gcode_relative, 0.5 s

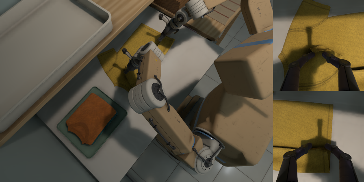R 524 -176 36, 45 5 -89, 11 -99 0, 35, tips 0 -26 146, 0 25 147. L 543 92 24, 44 0 -90, -1 -100 0, 19, tips 0 18 146, 0 -18 147. Base. Camera 194 380 826, 27 -24 -93, -78 -63 -6

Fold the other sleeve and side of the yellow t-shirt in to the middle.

T1 G91 G1 X0.0 Y0.0 Z0.0 A0.0 B0.0 C0.0 S34.8
T2 G91 G1 X20.9 Y0.1 Z-0.1 A0.2 B-3.2 C0.0 S19.6
